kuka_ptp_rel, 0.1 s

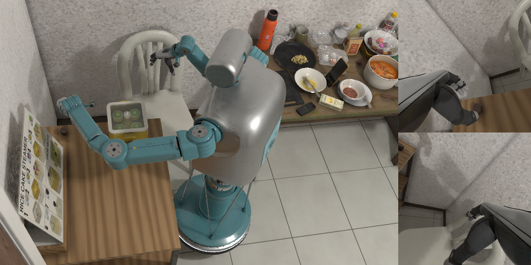R joints 29 13 -13 127 9 -108 19, 480 -200 133, 0 0 -100, 100 0 0, 96, tips 15 -12 123, 21 106 124, 4 106 125. L joints 83 41 -73 67 76 -55 2, 664 269 139, -1 -1 -100, -92 39 0, 51, tips 15 -13 124, 24 -79 126, 6 -80 126. Torso joints 291. Base. Camera -186 1049 1624, 18 -55 -81, -88 -46 12

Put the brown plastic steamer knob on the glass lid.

L: PTP_REL {A1 -0.96, A2 -2.73, A3 -0.24, A4 -5.29, A5 -1.97, A6 2.11, A7 1.96}
